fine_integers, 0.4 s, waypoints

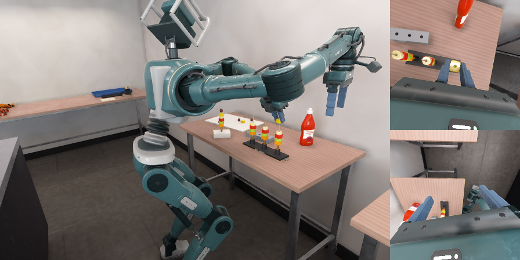R 468 -408 306, 0 0 -100, -87 -50 0, 110. L 471 -122 187, 48 13 -87, 26 -97 0, 24. Base. Camera -161 -979 518, 24 91 -34, 96 -28 -6
46780,-40847,30629,-27164,15740,40,11000,47055,-12234,18698,-29456,-3922,-7822,2368,0,0,0

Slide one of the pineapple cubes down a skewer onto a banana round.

46778,-40847,30632,-27163,15740,40,11000,47178,-12224,17239,-29452,-3918,-7854,2223,-10,5,-1
